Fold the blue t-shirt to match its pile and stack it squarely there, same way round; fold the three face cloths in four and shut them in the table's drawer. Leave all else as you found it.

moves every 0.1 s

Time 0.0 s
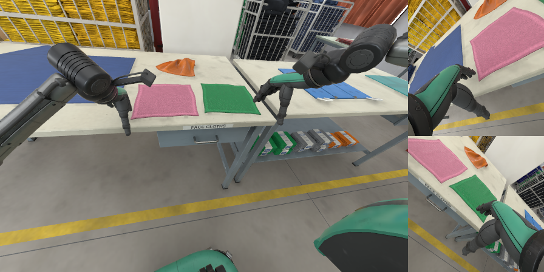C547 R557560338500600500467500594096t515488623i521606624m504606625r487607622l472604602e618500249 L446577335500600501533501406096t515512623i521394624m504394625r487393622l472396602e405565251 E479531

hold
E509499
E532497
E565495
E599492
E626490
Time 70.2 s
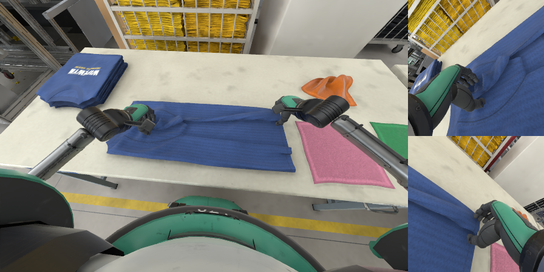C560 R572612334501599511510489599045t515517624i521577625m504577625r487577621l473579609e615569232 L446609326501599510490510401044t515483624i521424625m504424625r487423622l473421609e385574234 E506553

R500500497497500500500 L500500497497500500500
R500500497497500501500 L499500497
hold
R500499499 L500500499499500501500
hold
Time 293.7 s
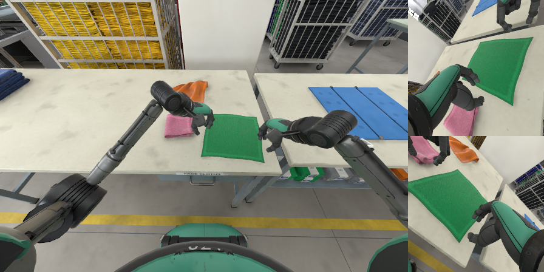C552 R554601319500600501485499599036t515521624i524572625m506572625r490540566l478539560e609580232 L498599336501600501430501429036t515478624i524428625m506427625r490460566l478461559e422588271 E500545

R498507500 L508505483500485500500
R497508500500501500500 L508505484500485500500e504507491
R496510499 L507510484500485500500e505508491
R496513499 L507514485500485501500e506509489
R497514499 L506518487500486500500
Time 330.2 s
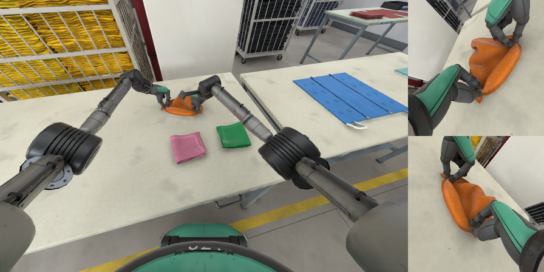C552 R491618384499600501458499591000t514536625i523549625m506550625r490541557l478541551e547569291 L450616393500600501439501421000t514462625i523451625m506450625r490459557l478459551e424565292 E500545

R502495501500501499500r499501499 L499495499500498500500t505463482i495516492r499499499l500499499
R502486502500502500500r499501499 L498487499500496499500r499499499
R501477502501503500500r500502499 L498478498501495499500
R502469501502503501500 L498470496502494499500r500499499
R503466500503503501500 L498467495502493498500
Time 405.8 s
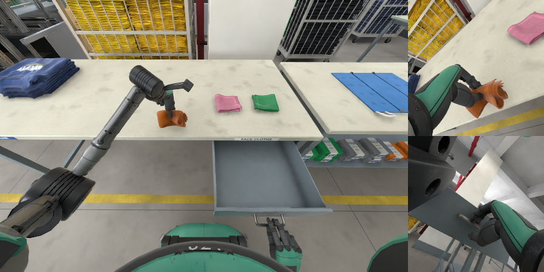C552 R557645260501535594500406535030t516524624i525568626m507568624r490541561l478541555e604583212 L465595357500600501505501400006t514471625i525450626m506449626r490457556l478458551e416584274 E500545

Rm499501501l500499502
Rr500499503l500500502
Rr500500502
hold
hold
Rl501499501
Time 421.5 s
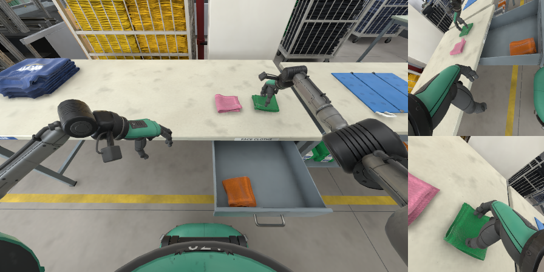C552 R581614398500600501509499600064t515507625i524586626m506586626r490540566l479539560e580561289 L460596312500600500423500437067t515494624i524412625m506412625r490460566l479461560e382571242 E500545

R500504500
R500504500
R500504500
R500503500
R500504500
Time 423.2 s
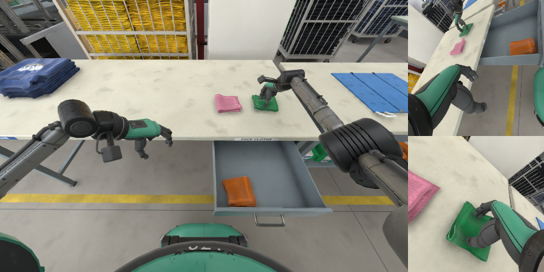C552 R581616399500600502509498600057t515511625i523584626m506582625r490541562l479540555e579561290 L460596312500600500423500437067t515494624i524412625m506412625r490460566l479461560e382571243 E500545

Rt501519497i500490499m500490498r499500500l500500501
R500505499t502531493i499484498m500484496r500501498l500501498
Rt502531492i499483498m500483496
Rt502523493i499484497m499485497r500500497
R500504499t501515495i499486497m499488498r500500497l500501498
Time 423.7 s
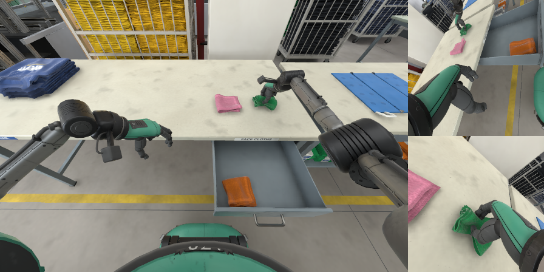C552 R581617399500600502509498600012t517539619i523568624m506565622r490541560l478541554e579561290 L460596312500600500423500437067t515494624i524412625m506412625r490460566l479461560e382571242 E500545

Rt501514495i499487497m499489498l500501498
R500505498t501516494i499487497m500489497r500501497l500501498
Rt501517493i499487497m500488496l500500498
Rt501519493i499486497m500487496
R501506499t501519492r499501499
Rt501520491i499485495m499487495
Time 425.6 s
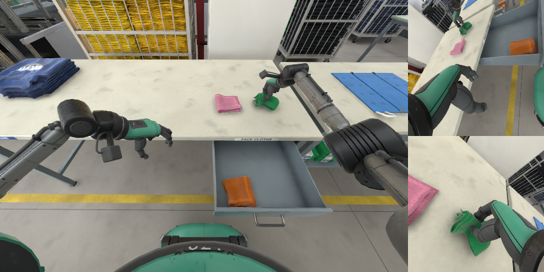C552 R582611398500600501510499599008t517538622i523562625m505559625r489543556l478541551e582561289 L460595312500600500423500437067t515494624i524412625m506412625r490460566l479461560e382571242 E500545

R501481496
R501482495
R500483493499499500500t502526488i498484494
R500484491
R501486489500499500500
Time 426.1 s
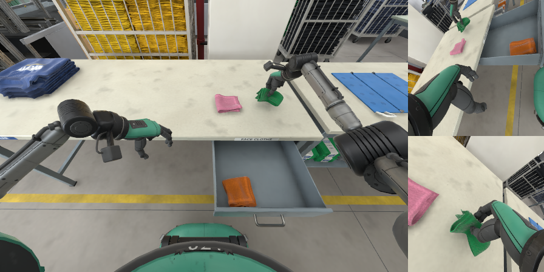C552 R582601395500600500509500600008t517538622i522562625m505559625r489543556l478541551e586561286 L460596312500600500423500437067t515494624i524412625m506412625r490460566l479461560e382571242 E500545

R501489489
R501491491
R500493494500499501500
R500496496
R500498498
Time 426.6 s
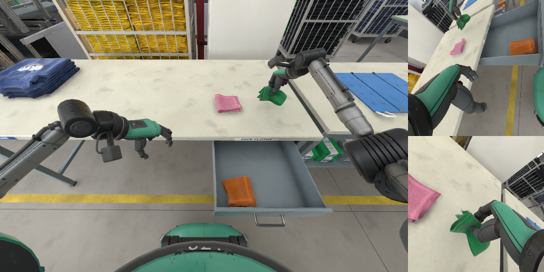C552 R582597391500600501508499600008t517538622i522562625m505559625r489543556l478541551e590562283 L460596312500600500423500437067t515494624i524412625m506412625r490460566l479461560e382571242 E500545

hold
hold
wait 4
R500499495
R500498490
R501497483
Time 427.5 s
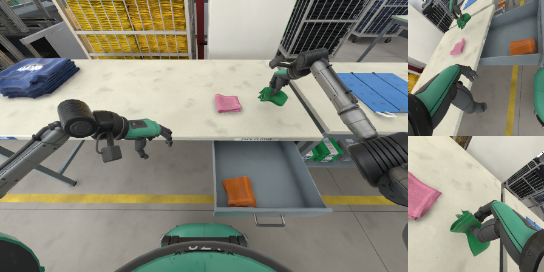C552 R582597388500600501508499600008t517538622i522562625m505559625r489543556l478541551e592563282 L460596312500600500423500437067t515494624i524412625m506412625r490460566l479461560e382571242 E500545

R501498478499499499500
R502497473
R501497469
R501498467500499500500e524503474
R501499467
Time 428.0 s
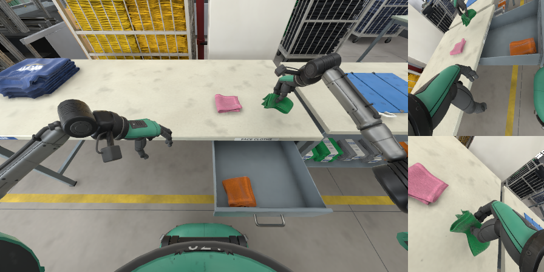C552 R582596373501600500506499600008t517538622i522562625m505559625r489543556l478541551e602566271 L460596312500600500423500437067t515494624i524412625m506412625r490460566l479461560e382571242 E500545

R501499467 L500500500500499500500
R500499467499499501500
R501499468499498500500
R501500468
R501501467
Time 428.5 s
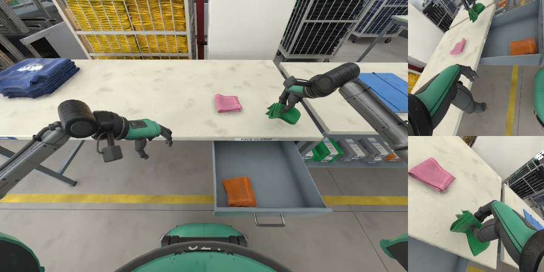C552 R582596356501600500504500600008t517538623i522562625m505559625r489543556l478541551e612565257 L460596312500600500423500436067t515494624i524412625m506412625r490460566l479461560e382571242 E500545

R500501467
R500501468500499500500
R501503468
R501504468499498500500
R501504468e518465473
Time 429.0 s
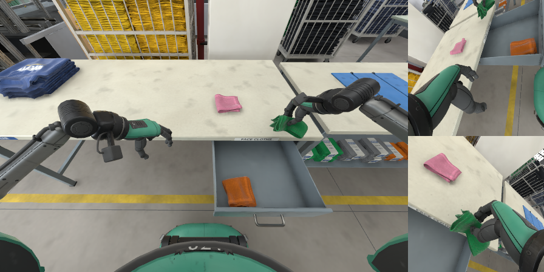C552 R582597340501600500502500600008t517538623i522562625m505559625r489543556l478541551e621557242 L460596312500600500423500436067t515494624i524412625m506412625r490460566l479461560e382571242 E500545

R501505468
R501506469500500500500
R500509470500499500500
R499511471
R499517474
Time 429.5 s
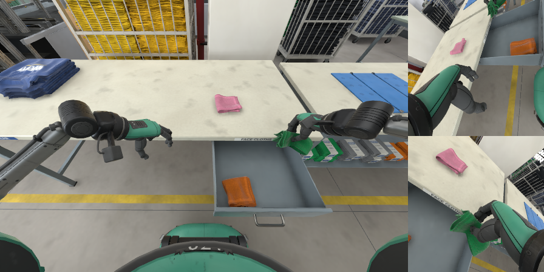C552 R582602324501600500501500600008t517538623i522562625m505559625r489543556l478541551e626526233 L460596312500600500423500436067t515494624i524412625m506412625r490460566l479461560e382571242 E500545

R500522479
R500527483
R501530486
R500531490
R500531494
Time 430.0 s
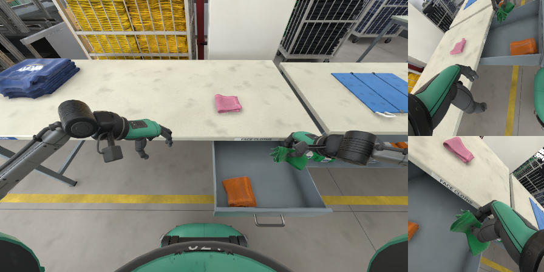C552 R581616316500600499501501600008t517538623i522562625m505559625r489543556l478541551e626525233 L460596312500600500423500436067t515494624i524412625m506412625r490460566l479461560e382571242 E500545

R500532497
R500533499
R500533499
R500532500
R500532500
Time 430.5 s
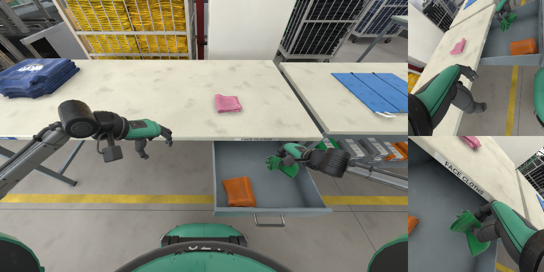C552 R581633316500600499501501600008t517538623i522562625m505559625r489543556l478541551e626542232 L460596312500600500423500436067t515494624i524412625m506412625r490460566l479461560e382571242 E500545

R500531501
R500529501
R500525501
R500519501
R500513500
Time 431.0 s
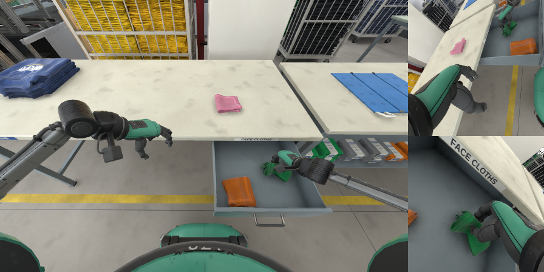C552 R581646316500600499501501600008t517538623i522562625m505559625r489543556l478541551e623555230 L460596312500600500423500436067t515494624i524412625m506412625r490460566l479461560e382571242 E500545

R500506501
R500502500
hold
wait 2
Rt501521491i499487496m501489495
R500499500t499501499i501502500m501504499r501498503l501498502
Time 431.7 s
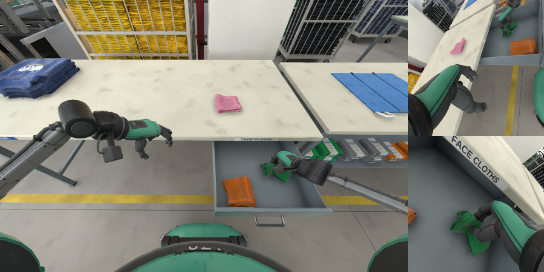C552 R581647316500600500501500600008t518538623i523562625m506559625r489543556l478541551e622557230 L460596312500600500423500436067t515494624i524412625m506412625r490460566l479461560e382571242 E500545

Rt498477502i501519501m501522501r501498507l501498506
Rt497469502i501524500m500527500r500499506l501499505
Rt498467500i500523499m500523500r500499503l500499503
Rt499484499i500511499m500511499r500500502l500500502
Rt500496500i500503500m500503500r500500502
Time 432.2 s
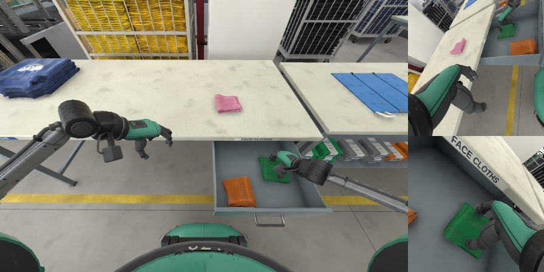C552 R581647316500600500501500600069t515504624i523588625m506588625r490540563l478539557e623557230 L460596312500600500423500436067t515494624i524412625m506412625r490460566l479461560e382571242 E500545

Rr500500502l501500502
Rr500500502
Rt500501500r500500502l500500502
Rl500500501
R500499500l500500501
hold
hold
hold
hold
R500499500
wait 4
R500499500
hold
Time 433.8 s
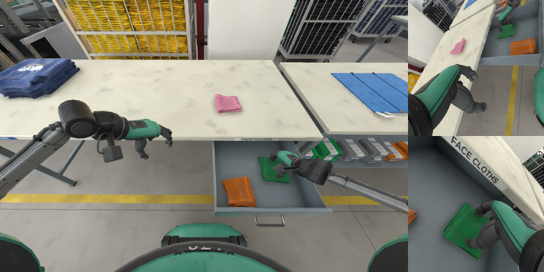C552 R581647316500600500501500600066t515506625i524588626m506588625r490541566l479539560e623557230 L460596312500600500423500436067t515494624i524412625m506412625r490460566l479461560e382571242 E500545

hold
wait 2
R501493499t500502500m500499500
R500486499501500501500t500506500i500497500m500497500r500500499l500500499
R500478499t500501500i500499500m500499500r500499500l501500500
R499472498t500499500
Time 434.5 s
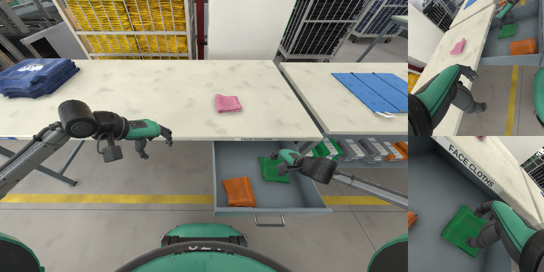C552 R581642316500600501501499600061t515510625i524586626m506586625r490540565l479539559e624552230 L460596312500600500423500436067t515494624i524412625m506412625r490460566l479461560e382571242 E500545

R499463499r500500501
R499459500
R498457501
R496457502
R494457503
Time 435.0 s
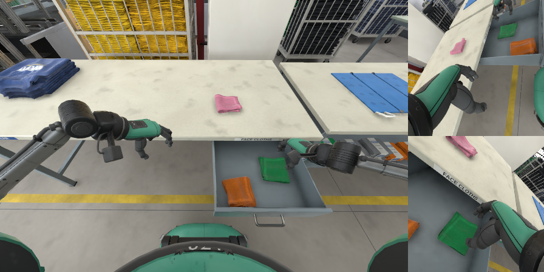C552 R580622316500600501501499600064t515508625i524586626m506586625r490540566l479539560e627532233 L460596312500600500423500436067t515494624i524412625m506412625r490460566l479461560e382571242 E500545

R492458506
R489461511
R486466517
R484472524e499561503
R483478529e491585511
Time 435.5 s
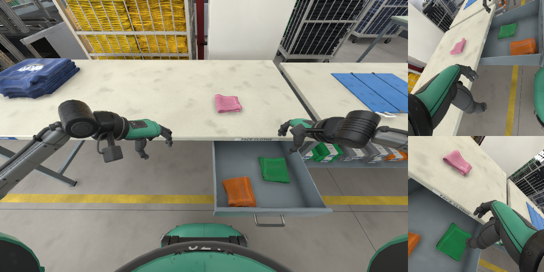C552 R575603324500600501501499600064t515507625i524586626m506586625r490540566l479539560e627535233 L460596312500600500423500436067t515494624i524412625m506412625r490460566l479461560e383571242 E500545

R480484533500499501500e481583524
R478487535500498500500
R476492536
R476494536500499500500
R477497536500499500500
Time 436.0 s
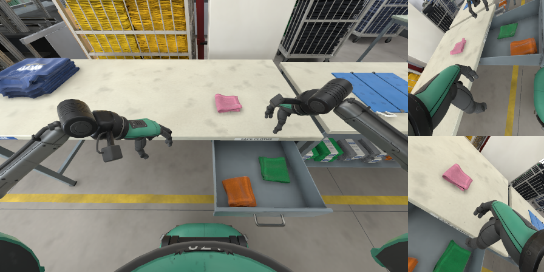C552 R564597341499600500499500600064t515507625i524586626m506586625r490540566l479539560e615566250 L460595312500600500423500436067t515494624i524412625m506412625r490460566l479461560e382571242 E500545

R477497536
R477498536501499500500
R477498536501498500500
R477499536
R478499536
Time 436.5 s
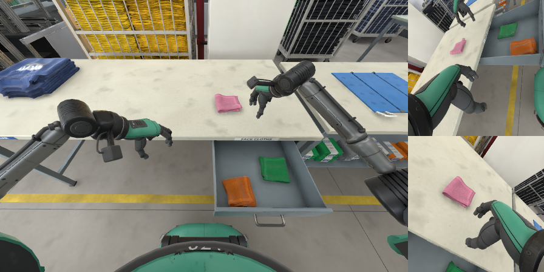C552 R552596360500600500497500600064t515507625i524586626m506586625r490540566l479539560e599572269 L460595312500600500423500436067t515494624i524412625m506412625r490460566l479461560e382571242 E500545

R478499536
R478499536501499500500
R478501537
R479502537501499500500
R479505536
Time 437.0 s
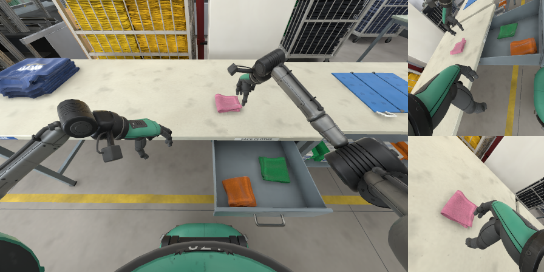C552 R541596379500600500495500600064t515507625i524586626m506586625r490540566l479539560e583569284 L460595312500600500423500436067t515494624i524412625m506412625r490460566l479461560e382571242 E500545

R481508535
R482510532501500501500
R485509528502499501500
R489508522e479486511
R493506516e486487508
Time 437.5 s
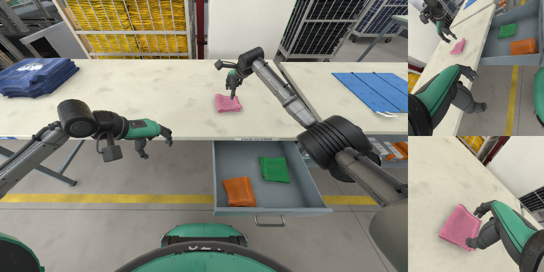C552 R532600395500600500493500600064t515507625i524586626m506586625r490540566l479539560e567562293 L460596312500600500423500436067t515494624i524412625m506412625r490460566l479461560e382571242 E500545

R498503508
L500500499
hold
R501500500
hold
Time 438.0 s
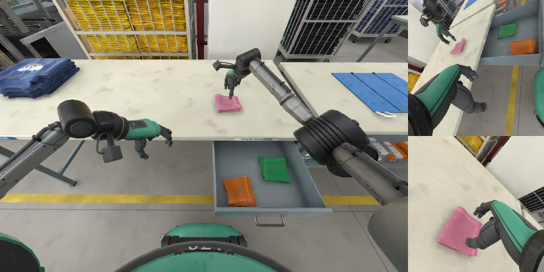C552 R532601397500600501494499600064t515507625i524586626m506586625r490540566l479539560e566560294 L460596312500600500423500436067t515494624i524412625m506412625r490460566l479461560e382571242 E500545

R500502500
R500505500500501500500
R501510501
R501514501500501500500
R500516501500501500500
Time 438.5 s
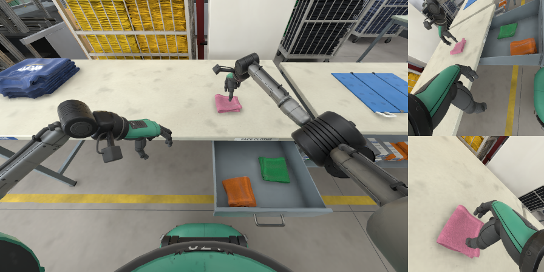C552 R532605398500600501495499600064t515507625i524586626m506586625r490540566l479539560e565561294 L460596312500600500423500436067t515494624i524412625m506412625r490460566l479461560e382571242 E500545

R500516500
R501515500
R501514500
R501511500
R500508500
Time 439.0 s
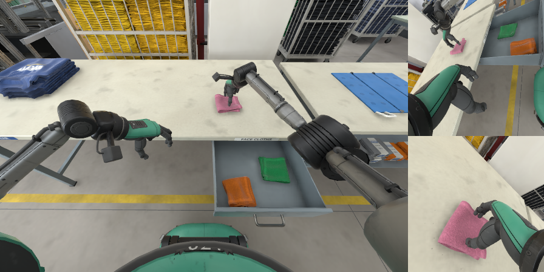C552 R532612398500600501495499600064t515507625i524586626m506586625r490540566l479539560e563563293 L460596312500600500423500436067t515494624i524412625m506412625r490460566l479461560e382571242 E500545

hold
hold
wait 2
R501501500
R500503500
R500504500
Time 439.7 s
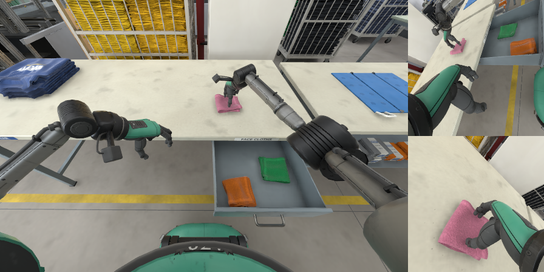C552 R532614398500600501495499600064t515507625i524586626m506586625r490540566l479539560e563563293 L460596312500600500423500436067t515494624i524412625m506412625r490460566l479461560e382571242 E500545

R500504499
R500504499
R500504500
R500504500
R500503500
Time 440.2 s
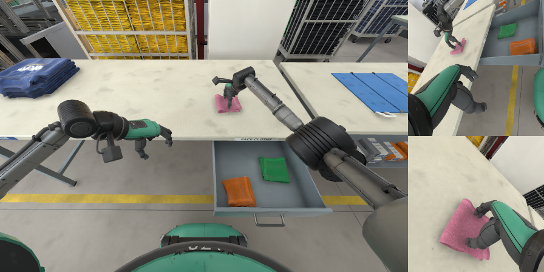C552 R532616398500600501495499600064t515507625i524586626m506586625r490540566l479539560e562564293 L460596312500600500423500436067t515494624i524412625m506412625r490460566l479461560e382571242 E500545

R500504500
R500504500
R500505500
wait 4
Rt501503500i500498500m500498500
Rt501505500i500496500m500495500
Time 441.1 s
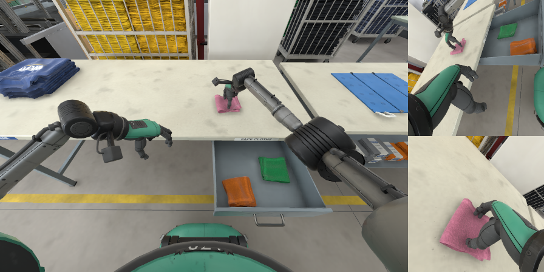C552 R532617398500600502495498600063t515507624i523586625m506585625r490540566l479539560e562564293 L460596312500600500423500436067t515494624i524412625m506412625r490460566l479461560e382571242 E500545

hold
R500505499t500505500i500495500m500495500
R501505499t500505500i500495500m500495500
Rt500505500i500495500m500495500
Ri500495500m500495500
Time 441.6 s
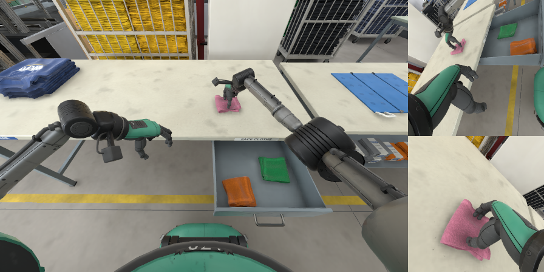C552 R532617398500600502495498600054t515511624i523580625m506579625r490540566l479539560e562564293 L460596312500600500423500436067t515494624i524412625m506412625r490460566l479461560e382571242 E500545

Rt500505500i500495500m500495500
Ri500495500
Rt501505500i500495500m500496500
Rt501505500i500495500m500496500
Rt501505500i500495500m500496500
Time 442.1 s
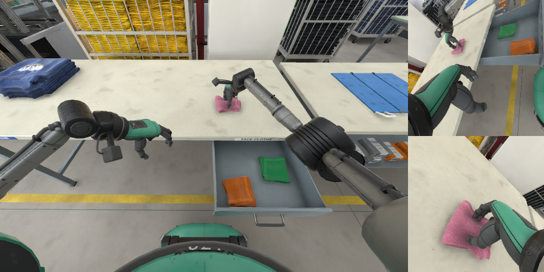C552 R532617398500600502495498600045t515514624i524574626m506573625r490540566l479539560e562564293 L460596312500600500423500436067t515494624i524412625m506412625r490460566l479461560e382571242 E500545

Rt500505500i500494500m500496501
R501506500t500505500i500494500m500496501
Rt500505500i500494500m500496500
R501505499t500506500i500494500m500495500
Ri500493500m500495500
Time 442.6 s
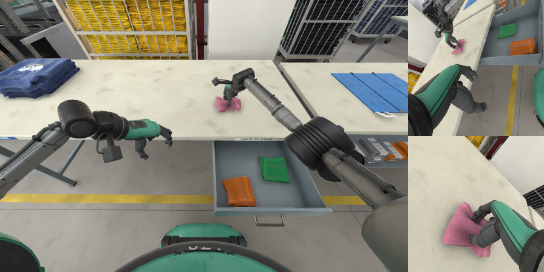C552 R532617398500600502495498600035t514518625i524567626m506567625r490540566l479539560e562564293 L460596312500600500423500436067t515494624i524412625m506412625r490460566l479461560e382571242 E500545

Rt501506500i500493499m500495500
Rt501506500i500493499m500495500
Rt501506500i500493500m500495500
Rt500507500m500495500
Rt500507500i500494500m500495500
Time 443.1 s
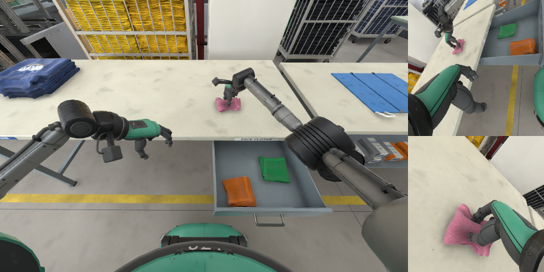C552 R532616398500600502495498600024t515522625i524560626m506561625r490540566l479539560e562564293 L460596312500600500423500436067t515494624i524412625m506412625r490460566l479461560e382571242 E500545

Rt500508500i500492499m500495500
Rt501503499i500491499m500494500
Rm500494500
Ri499497499m500494499
Rm499493499
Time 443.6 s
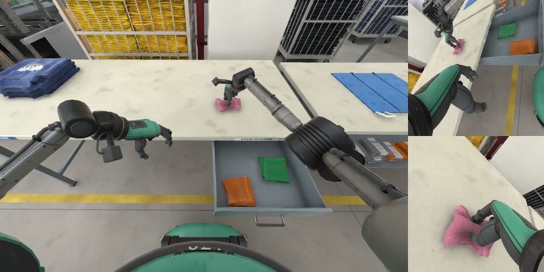C552 R532616398500600502495498600019t514521625i525555626m507555626r490540566l479539560e562564293 L460596312500600500423500436067t515494624i524412625m506412625r490460566l479461560e382571242 E500545

R501505499m499493499
Rt501510499i498493498m499496498
Rt502523495i497487496m499491495r500500497l500500498
Rt504534489i496482493m499486491l500500497
Rt505537487i495481492m499484491r500500497
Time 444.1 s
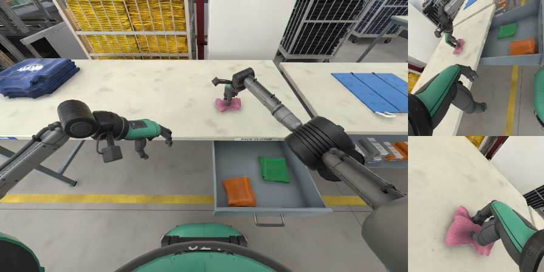C552 R532616398500600502495498600009t513525624i526549625m503551624r490540564l479539557e562564293 L460596312500600500423500436067t515494624i524412625m506412625r490460566l479461560e382571242 E500545

R501505499r500500497l501500497
R501505499r500500497
Rt506535486i493484492m501485492r500500497l501501498
Rt506536487i494483492m500484492r500500497l500500498
Rl500500498
R501506499t505537486m499484491r500501497l500500498
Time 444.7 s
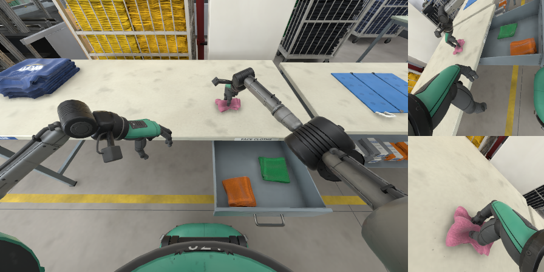C552 R532616398500600502495498600008t513526624i524550626m506550625r491540559l479539554e562564293 L460596312500600500423500436067t515494624i524412625m506412625r490460566l479461560e382571242 E500545

Ri494482492m498483491l500501498
hold
R500501501t506538485i494482491r499501499l500501499
R501501500m497483490r499501499l500501499
R501501499
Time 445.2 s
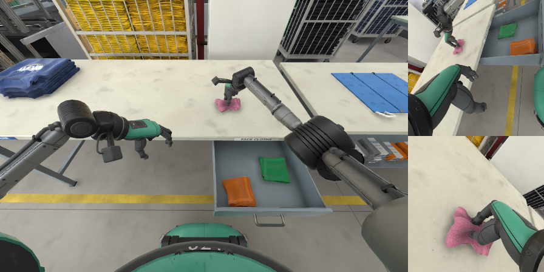C552 R532616398500600501495499600008t513526625i525549625m507549626r490542557l479541551e561563293 L460596312500600500423500436067t515494624i524412625m506412625r490460566l479461560e382571242 E500545

R501497498i493483492r500501499l500501499
R501491498m497482490r500502499
R501486498t505539485
R501482498499500500500
R500481497t506540484
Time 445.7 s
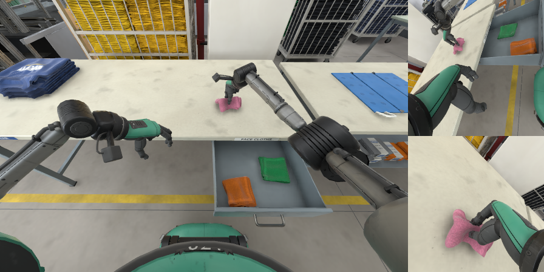C552 R532611397500600501496499600008t513525625i525548625m507548626r490543556l478542551e564563293 L460596312500600500423500436067t515494624i524412625m506412625r490460566l479461560e382571242 E500545

R500481497
R501483495
R501483494
R501485492
R501485490
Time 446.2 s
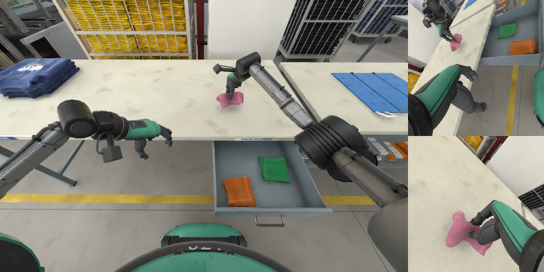C552 R532602395500600501496499600008t513525625i525548625m507548626r490543556l478542551e567563292 L460596312500600500423500436067t515494624i524412625m506412625r490460566l479461560e382571242 E500545

R500487490500500499500
R500489491
R500493492
R501495494
R501497497
